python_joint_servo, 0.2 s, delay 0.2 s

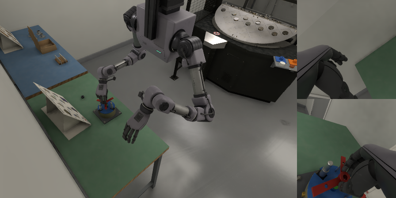R joints -23 10 114 39 -61 -45, 324 -220 143, 3 9 -100, 75 66 8, 24, tips 14 28 124, 22 66 125, 5 66 126, -12 43 56, -28 40 51. L joints 9 40 127 -145 92 -157, 440 270 409, 0 0 -100, -100 0 0, 96, tips 15 12 123, 26 -105 124, 5 -106 125, -16 -106 122, -40 -102 103. Torso joints 737. Base. Camera 772 675 1193, -49 -48 -72, -74 68 5
right.servo_j([-0.395, 0.170, 1.985, 0.685, -1.056, -0.780])
right.gripper.move(0.024)
right.move_thumb(0.014, 0.028, 0.124)
right.move_index(0.022, 0.066, 0.125)
right.move_middle(0.005, 0.066, 0.126)
right.move_ring(-0.012, 0.043, 0.056)
right.move_little(-0.028, 0.040, 0.051)
left.servo_j([0.164, 0.705, 2.209, -2.529, 1.601, -2.745])
left.gripper.move(0.096)
left.move_thumb(0.015, 0.012, 0.123)
left.move_index(0.026, -0.105, 0.124)
left.move_middle(0.005, -0.106, 0.125)
left.move_ring(-0.016, -0.106, 0.122)
left.move_little(-0.040, -0.102, 0.103)
torso.move(0.737)
base.move(0.000, 0.000, 0.000)

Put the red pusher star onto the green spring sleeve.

right.servo_j([-0.385, 0.161, 1.929, 0.697, -1.023, -0.819])
right.gripper.move(0.008)
right.move_thumb(0.016, 0.039, 0.122)
right.move_index(0.022, 0.061, 0.124)
right.move_middle(0.005, 0.060, 0.123)
right.move_little(-0.027, 0.039, 0.051)
